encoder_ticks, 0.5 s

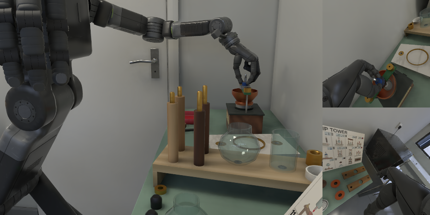R joints 116 102 -96 132 -120 105 -100, 288 -500 348, 0 0 -100, 50 -87 0, 96, tips 15 -12 123, 21 106 124, 4 106 125, -13 107 122, -28 104 102. L joints 65 50 -66 81 70 -56 7, 586 281 196, -1 -1 -100, -93 37 0, 13, tips 15 -33 124, 24 -61 125, 6 -61 125, -10 -43 56, -22 -42 51. Torso joints 372. Base. Camera 440 -759 377, -15 95 -26, 99 15 -3
3367,3213,953,3545,688,3237,906,96,15,-12,123,21,106,124,4,106,125,-13,107,122,-28,104,102,2792,2611,1298,2971,2842,1416,2131,13,15,-33,124,24,-61,125,6,-61,125,-10,-43,56,-22,-42,51,372,0,0,2048

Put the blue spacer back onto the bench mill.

3367,3213,953,3545,688,3238,907,96,15,-12,123,21,106,124,4,106,125,-13,107,122,-28,104,102,2793,2611,1298,2969,2843,1416,2130,24,15,-26,124,24,-69,125,6,-68,125,-10,-42,56,-21,-41,51,372,0,0,2048
